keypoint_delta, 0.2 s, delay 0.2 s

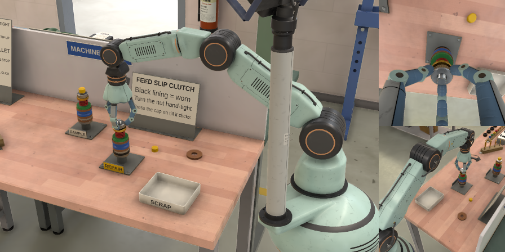R -230 834 1449, -1 100 -1, 74 0 -67, 33, tips 0 -24 146, 21 12 146, -21 13 146. Base. Camera 1000, 0 50 86, 100 -1 0

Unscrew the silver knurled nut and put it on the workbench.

R501498500502500512497500488t500495500i504502500m496503500 B500500500
